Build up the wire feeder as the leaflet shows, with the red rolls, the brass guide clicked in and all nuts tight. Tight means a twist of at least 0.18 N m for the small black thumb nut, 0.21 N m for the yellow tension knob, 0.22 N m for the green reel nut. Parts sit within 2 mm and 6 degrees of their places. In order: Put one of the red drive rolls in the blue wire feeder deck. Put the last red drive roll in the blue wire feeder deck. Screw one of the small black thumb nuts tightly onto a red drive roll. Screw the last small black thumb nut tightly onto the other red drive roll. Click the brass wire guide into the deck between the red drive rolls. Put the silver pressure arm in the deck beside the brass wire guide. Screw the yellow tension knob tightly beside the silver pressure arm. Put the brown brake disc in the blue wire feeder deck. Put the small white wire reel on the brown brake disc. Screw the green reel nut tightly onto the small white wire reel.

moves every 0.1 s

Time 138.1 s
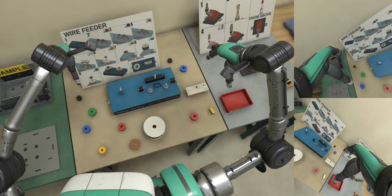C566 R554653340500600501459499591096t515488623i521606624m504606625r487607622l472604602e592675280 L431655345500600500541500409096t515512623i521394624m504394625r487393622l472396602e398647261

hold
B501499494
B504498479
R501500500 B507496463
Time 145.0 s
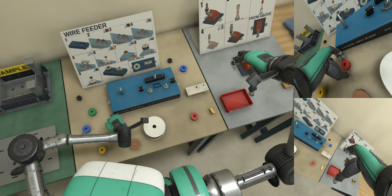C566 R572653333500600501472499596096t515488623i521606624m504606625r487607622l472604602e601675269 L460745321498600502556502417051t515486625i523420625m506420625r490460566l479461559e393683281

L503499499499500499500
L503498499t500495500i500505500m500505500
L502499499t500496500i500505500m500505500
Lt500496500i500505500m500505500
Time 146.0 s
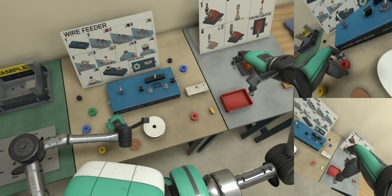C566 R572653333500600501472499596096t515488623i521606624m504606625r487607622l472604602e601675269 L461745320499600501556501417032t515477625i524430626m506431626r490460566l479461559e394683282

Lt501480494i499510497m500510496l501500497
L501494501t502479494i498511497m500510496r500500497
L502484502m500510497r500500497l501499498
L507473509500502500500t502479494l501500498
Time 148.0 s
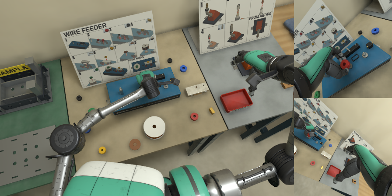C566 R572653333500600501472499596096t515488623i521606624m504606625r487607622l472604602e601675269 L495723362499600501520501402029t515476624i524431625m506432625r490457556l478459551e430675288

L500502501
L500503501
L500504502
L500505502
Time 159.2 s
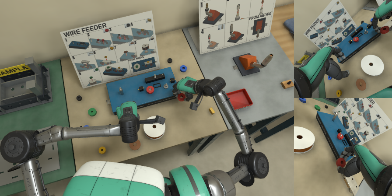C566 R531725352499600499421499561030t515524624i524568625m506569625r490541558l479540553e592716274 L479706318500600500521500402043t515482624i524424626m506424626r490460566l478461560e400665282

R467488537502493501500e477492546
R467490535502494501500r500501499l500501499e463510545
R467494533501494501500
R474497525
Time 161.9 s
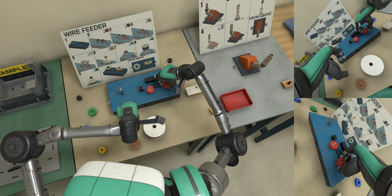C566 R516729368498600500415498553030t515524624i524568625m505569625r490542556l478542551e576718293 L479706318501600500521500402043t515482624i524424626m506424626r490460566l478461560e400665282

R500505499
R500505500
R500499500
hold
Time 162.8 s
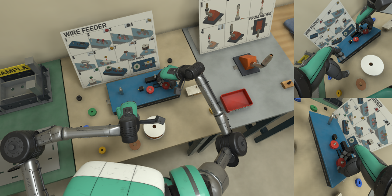C566 R516730368498600501415498553030t515524624i524568625m505569625r490542556l478542551e577718293 L479706318501600500521500402043t515482624i524424626m506424626r490460566l478461560e400665282

Re507492499
Re513483498
Re515479498
Re514479498
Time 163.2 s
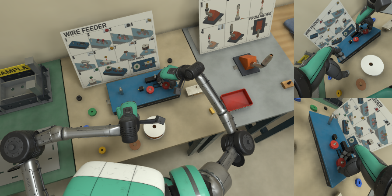C566 R516730368499600501415498553030t515524624i524568625m505569625r490542556l478542551e581713292 L479706318501600500520500402043t515482624i524424626m506424626r490460566l478461560e400665282

hold
hold
hold
Rt501520495i498489497m501491497 L495490499e496489495
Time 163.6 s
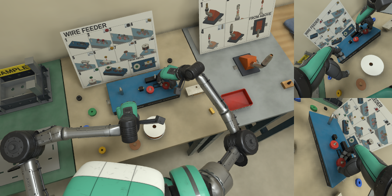C566 R516730368498600501415498553030t515524624i524568625m505569625r490542556l478542551e583709292 L479706318501600500521500402043t515482624i524424626m506424626r490460566l478461560e400665282

Rt500509498i499495499m500496499 L489480499501500500500e489479489
Rt500499500i500501500m499500500 L474472498503500501500
R500497499m499501500 L460471498505500501500
R499488499t500499500i500502500m500502500 L451473498506500501500
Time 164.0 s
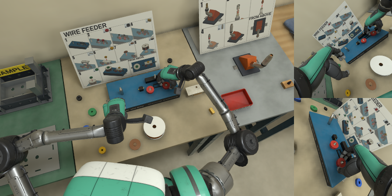C566 R516730368498600500415498553033t515522624i524570626m505570625r490542556l478542551e583709292 L469696318500600505520505402043t515482624i524424626m506424626r490460566l478461560e391658275

R495476500t500498500i500502500m500502500 L448477498506500502500
R483463499t500496500i500504500m500504500r500500501 L448478497507500502500
R469456498t500496500i500505500m501504500r500498503l500498504 L448480497507500502500
R453463497r500498506l500499503e472492528 L447480497508500502500
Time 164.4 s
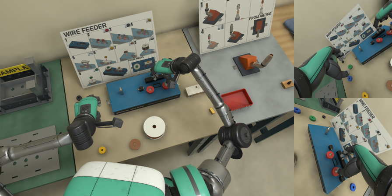C566 R507714368498600501415498553041t515519624i524575626m506575625r490541558l478540553e577707298 L445686317498599516520516403043t515482624i524424626m506424626r490460566l478461560e373659261

R441477496501501500500r500499504l501498504 L446481498508500502500
R435489495m500501500l501499504 L446481498508499502500
R434495495500501500500r500500502l501499504 L447480497508499502500
R434499495500501500500l500500503 L447480497507500502500
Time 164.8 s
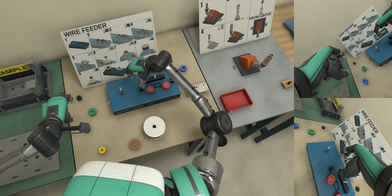C566 R480710366498600500416499554043t515518624i524576626m506576625r490540563l479539558e561706310 L422677316495596528520528406043t515482624i524424626m506424626r490460566l478461560e360665242

R434500495501501500500r500500502 L447481497507500502500
R434500496r500500502l500500501 L449482498506500502500
R434500496501502501500r500500502 L453482498505500502500
R434500496r500500502 L464486498504500501500
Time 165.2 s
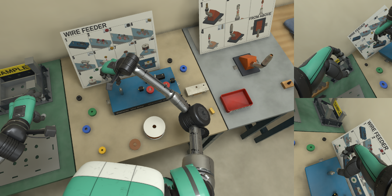C566 R455710365499600500417499556043t515518624i524576626m506576625r490540565l478539559e540704316 L403671315493594535519535408043t515482624i524424626m506424626r490460566l478461560e354671224

R434500496 L476491499
R434501496501501500500 L489496500
R435504496501502500500 L497498500
R437514496
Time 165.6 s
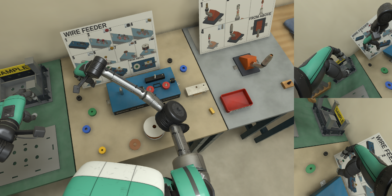C566 R424711363499600500418499557043t515518624i524576626m506576625r490540566l478539559e516698316 L397668315493593536519537409043t515482624i524424626m506424626r490460566l478461560e353673220

R443527496501501501500e457494488
R456542497e472500490
R471552499e487502495
R486551500e499504499
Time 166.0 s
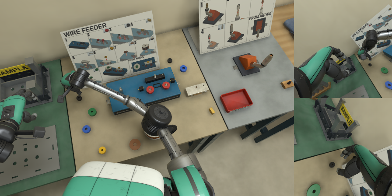C566 R407729361499600501418499558043t515518624i524576626m506576625r490540566l478539559e503696312 L397668315493593536519537409043t515482624i524424626m506424626r490460566l478461560e353673220

R496541502e504507500
R500526501500501501500e504508500
R501513500e502506500
R500503500
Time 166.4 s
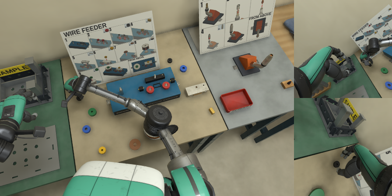C566 R406738361499600501419498558043t515518624i524576626m506576625r490540566l478539559e503698312 L397668315493593536519537409043t515482624i524424626m506424626r490460566l478461560e353673220

hold
R500501500
hold
L500500500
hold
Rt500502500i500497500m500498500
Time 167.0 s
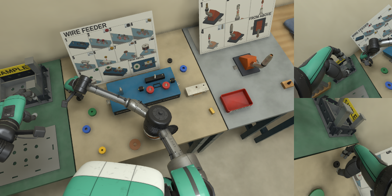C566 R406739362498600501419498559043t515518624i524576625m506576625r490540566l478539559e503699312 L397668315493593536519537409043t515482624i524424626m506424626r490460566l478461560e353673220

R501501498t500503500i500498500m500499500
R501502497t501514498i499493499m500493499r500500498l501500499
R501503497t500503500i500497500m500497500r500500501l501500500
R500503497t500510498i500493499m500494499r500500499l501500499
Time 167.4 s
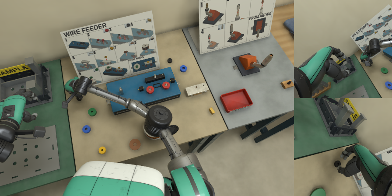C566 R407740361498600501419498559029t516527623i523570625m506571625r490540565l479539559e504699312 L397668315493593536519537409043t515482624i524424626m506424626r490460566l478461560e353673220

R500503497t499495501i501501500m500501500r500500501l500500501
R500503497
R501504498m500502501
R501505499
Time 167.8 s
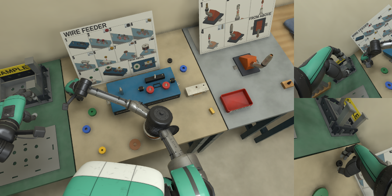C566 R407741360498600501419498559033t515523624i524571625m506572625r490540566l479539560e504700312 L397668315493593536519537409043t515482624i524424626m506424626r490460566l478461560e353673220

R500505500
R500505500
R500505500
R500505500
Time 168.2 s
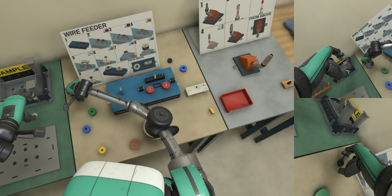C566 R407744360499600501419498559034t515522624i524571625m506572625r490540566l479539560e504702312 L397668315493593536519537409043t515482624i524424626m506424626r490460566l478461560e353673220

R500505500
R500505499
R500505500
R500500500
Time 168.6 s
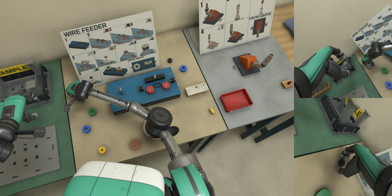C566 R407745360498600501419498559034t514522624i524571625m506571625r490540566l479539560e504702311 L397668315493593536519537409043t515482624i524424626m506424626r490460566l478461560e353673220

Rt501500500
hold
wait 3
R500499500t501501500i500499500m500498500
Rt500505500i500496500m500495500
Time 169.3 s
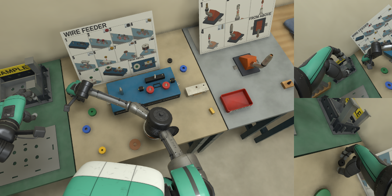C566 R407745360499600501419498559034t515522624i524571625m506571625r490540566l479539560e504702311 L397668315493593536519537409043t515482624i524424626m506424626r490460566l478461560e353673220

R500499501
Rt500504500i500496500m500495500
Rt500504500i500496500m500495500
Ri500496500m500495500
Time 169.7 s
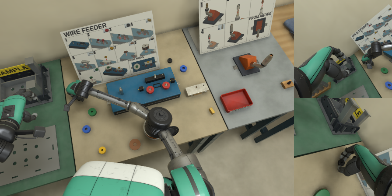C566 R407745360498600501419498559024t515527624i524566625m506565626r490540566l479539560e504702311 L397668315493593536519537409043t515482624i524424626m506424626r490460566l478461560e353673220

Rt500504500i500496500m500497500
Rt500499500i500496500m500500499
Ri500496500
R501498499t500505499i499499500m500496499
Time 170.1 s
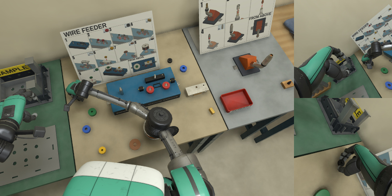C566 R407745360498600501419498559022t515527625i524563625m506564626r490540566l479539560e504702311 L397668315493593536519537409043t515482624i524424626m506424626r490460566l478461560e353673220

R501488499t501513497i499498499m500493498r500500498l500501498
R501476500r500500497l501500497
R502459501500499500500t501512497i499496499l501501497
R506447500500496500500t501512497i499495499m500493498r500500497l501501497
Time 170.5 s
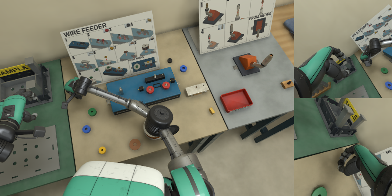C566 R407736360498600501419498558019t515529624i524563625m506563625r490540563l479539557e505698312 L397668315493593536519537409043t515482624i524424626m506424626r490460566l478461560e353673220

R517443500500489500500t501513496i499495498m500492497r500500497
R530448501500484499500t501514496i499494498l500500498
R545460502499480499500t501516495m500491496r500500497l500500498e536489512
R555474502499478500500t501517495i499493498m500490496l500500498e544498511
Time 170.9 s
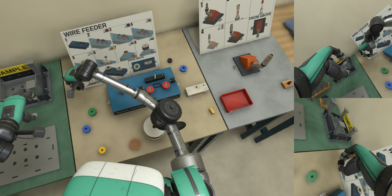C566 R418714360498600502408498540019t516529624i523562625m506563626r490540560l479540554e514692317 L397668315493593536519537409043t515482624i524424626m506424626r490460566l478461560e353673220

R562488503499476500500r500501497l500501498e546506507
R564496503498474500500l500501498
R565499502498474499500r500501498l500501498
R565501502499474499500
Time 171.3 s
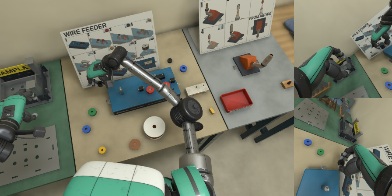C566 R445710361498600501400498506018t516529624i524562625m507563626r490541557l478541552e533695318 L397668315493593536519537409043t515482624i524424626m506424626r490460566l478461560e353673220

R565501503499473499500
R565501503498474499500i499494498m499490496r500501499
R565502503498475499500
R564504503499477500500e525498496
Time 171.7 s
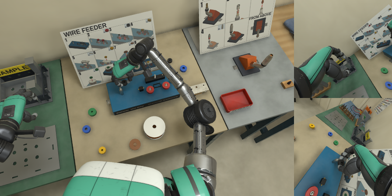C566 R472711362498600500405498469018t516529624i524562625m506563626r490542556l478542551e545696317 L397668315493593536519537409043t515482624i524424626m506424626r490460566l478461560e353673220

R562511502499479500500e525500495
R557518502498482499500e522503493
R541526501499488499500
R524528501499493499500
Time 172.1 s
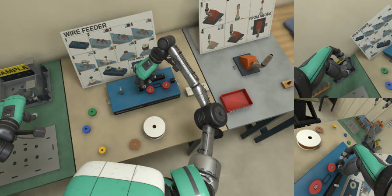C566 R494717363497600500415498447018t516529624i524562625m506563626r490542556l478542551e555698314 L397668315493593536519537409043t515482624i524424626m506424626r490460566l478461560e353673220

R511521500
R504511500
Rt500516495r499501500
hold
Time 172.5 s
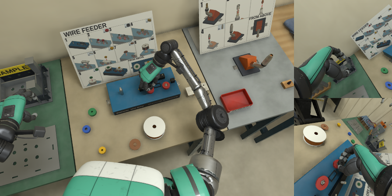C566 R497723363498600499417498444018t516529624i524562625m506563626r490542556l478542551e556700313 L397668315493593536519537409043t515482624i524424626m506424626r490460566l478461560e353673220

R500500500
hold
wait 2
R500500499
R500501499
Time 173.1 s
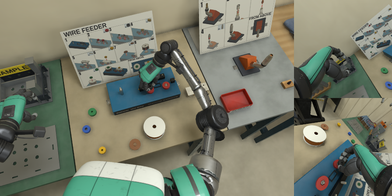C566 R497723363498600499417498444018t515529624i524562625m506563626r490543556l478542551e556700313 L397668315493593536519537409043t515482624i524424626m506424626r490460566l478461560e353673220

R500502499
R500503500
R500504500
R500505500
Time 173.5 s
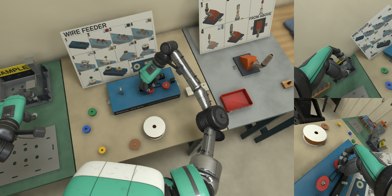C566 R497725363498600499417498444018t515529624i524562625m506563626r490543556l478542551e556701313 L397668315493593536519537409043t515482624i524424626m506424626r490460566l478461560e353673220

R500505499
R500505499
R500505500
R500504500
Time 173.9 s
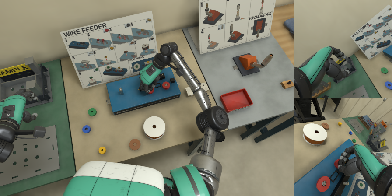C566 R497727363498600499417498444018t515529624i524562625m506563625r490543556l478542551e556702313 L397668315493593536519537409043t515482624i524424626m506424626r490460566l478461560e353673220

R500505500
R500500500
hold
R500500501
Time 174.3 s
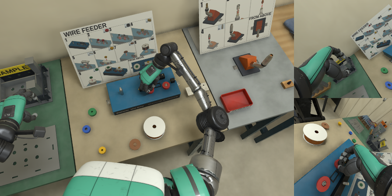C566 R497727363498600499417498444018t515529624i524562625m506563625r490543556l478542551e556702313 L397668315493593536519537409043t515482624i524424626m506424626r490460566l478461560e353673220

hold
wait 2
R500501500t500509498i500497500m500494498
R502501500t500501500i500499500m500499500
R512502498t500499500i500501500m500501500
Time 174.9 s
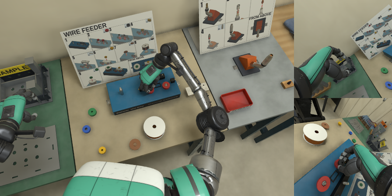C566 R497727363498600499417498444020t515528624i524563625m506564626r490543556l478542551e556702313 L397668315493593536519537409043t515482624i524424626m506424626r490460566l478461560e353673220

R519503500t500498500i500502500m500501500
R511502516t500497500i500502500m500499499
R496502531t500497500i500502500m500495498
R482502525m500489497
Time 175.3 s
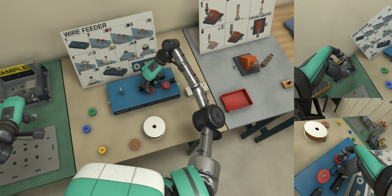C566 R499727367498600498417497444034t515526624i528579627m506572627r490543556l478542551e552700314 L397668314493593537519537409043t515482624i524424626m506424626r490460566l478461560e353673220

R476502505i495485497m500492497
R484501478i497486497m500499500
R497499457i499498499m500502500r500499502l500500502e534517485
R513499457i500502501m500505501l500499503e541513481
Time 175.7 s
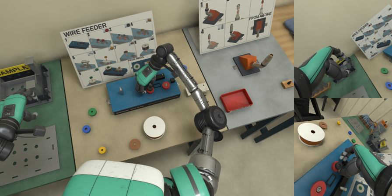C566 R494727360499600500417499445036t504514624i523564624m506567625r490542557l478541552e555703313 L397668316493593536519537409043t515482624i524424626m506424626r490460566l478461560e353673220

R523500471t508506500
R523500498t512516500i500502501r500500502
R519499526t503506499i500501500r500500503l500500502
R503500541t500501500i500501500r500500504
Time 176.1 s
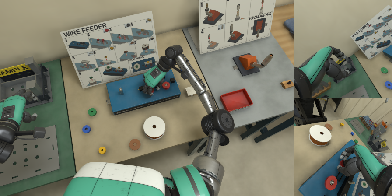C566 R502727360498600499417498444026t517527624i523567625m506569625r490542560l478541554e561703310 L397668315493593537519537409043t515482624i524424626m506424626r490460566l478461560e353673220

R488500542m500499500
R479500526m498487498l501500502
R476501505t499499500i496486498m500492498r500500502
R484501477i498490498m500499500
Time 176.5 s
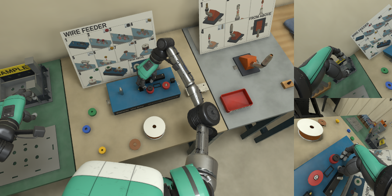C566 R493728369498600498417498444027t515526624i523568625m506567625r490542563l478541557e548699316 L397669316493593536519537409043t515482624i524424626m506424626r490460566l478461560e353673220

R496499457i500499500l500500501e535517485
R513499458r500499501
R523500471t508506500l500499501
R523500497t513516500r500499501
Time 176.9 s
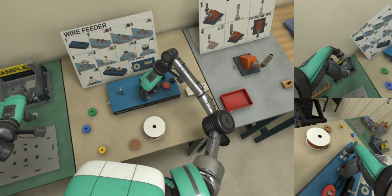C566 R499727355499600500417499444030t514523625i524568625m506568625r490541565l478540558e562705310 L397668315493593536519537409043t515482624i524424626m506424626r490460566l478461560e353673220

R519499525t504506500r500499501
R503500542t500501500l501500501
R488500542r500500501l501500501
R478501526m498488497
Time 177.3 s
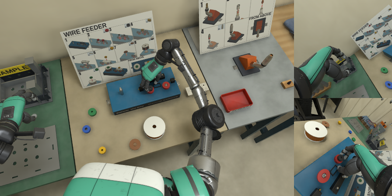C566 R498727369498600498417497444035t516526625i526580627m506571626r490540566l479540559e552700314 L397668314493593537519537409043t515482624i524424626m506424626r490460566l478461560e353673220

R476501505i496487498m500492498
R484501477i498491499m500498500
R497499457i500498500m500501500e535517485
R513500457i500501501
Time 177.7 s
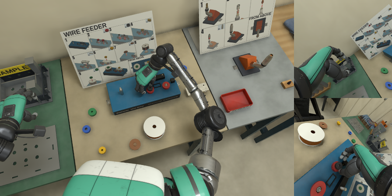C566 R494727360499600500417499444038t503514624i523567625m506568625r490540566l479540559e555703313 L397668316493593536519537409043t515482624i524424626m506424626r490460566l478461560e353673220

R523500471
R523499498t513516499i500501500
R519499525t503506499
R504500541t500501500
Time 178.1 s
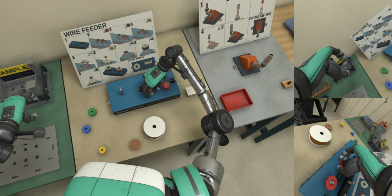C566 R502727361498600499417498444029t516527624i523568626m507574626r490540566l479540559e561704310 L397668315493593537519537409043t515482624i524424626m506424626r490460566l478461560e353673220

R488501542
R478501526m498487498
R476501505i496486498m499491498
R484501477i498490498m500498500
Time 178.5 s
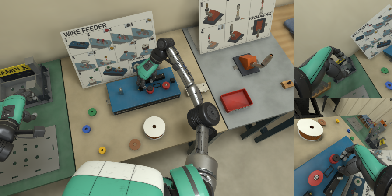C566 R493728369498600498417498444027t515526624i523568625m506567625r490540566l479540559e548700316 L397669316493593536519537409043t515482624i524424626m506424626r490460566l478461560e353673220

R496499457i500498500e534517485
R513499458i501502501m501502501
R523500471
R523500497t513516499i500501500m500501500
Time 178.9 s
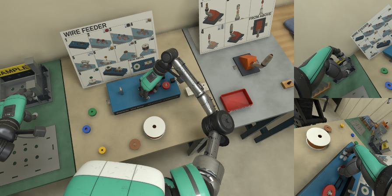C566 R498727356499600500417499444032t513521625i524567626m507568625r490540566l479540559e562705310 L397668315493593536519537409043t515482624i524424626m506424626r490460566l478461560e353673220

R519499525t504506499i500501500
R504500542t500501500
R488500542
R478501526m498487498
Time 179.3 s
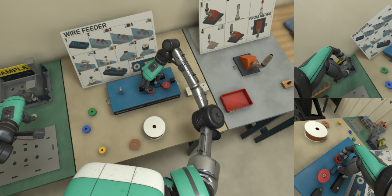C566 R498727369498600498417497444035t515526624i526580627m506571626r490540566l479540559e552701314 L397668314493593537519537409043t515482624i524424626m506424626r490460566l478461560e353673220

R476501505t499499500i496486498m499491498
R484501477i498490498m500498500
R496499457i500498500m500501500e534517485
R513500458
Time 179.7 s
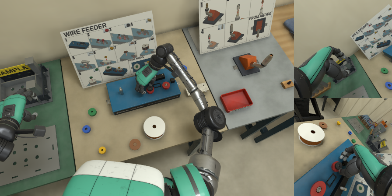C566 R494727360499600500417499444038t503515624i524567625m506568625r490540566l479540559e554703313 L397668315493593536519537409043t515482624i524424626m506424626r490460566l478461560e353673220

R523500471t508506500i500502500
R523500497t513515500i500501500
R519499525t504506500
R504500541t500501500
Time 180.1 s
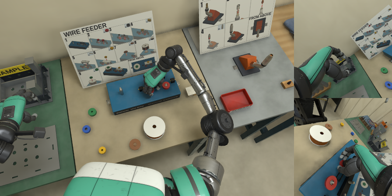C566 R502727361498600499417498444030t516526625i524568625m507574627r490540566l479540559e561704310 L397668315493593537519537409043t515482624i524424626m506424626r490460566l478461560e353673220

R488500542
R478501526m498487498
R476501505i496486498m499491498
R484501477i498490499m500498500
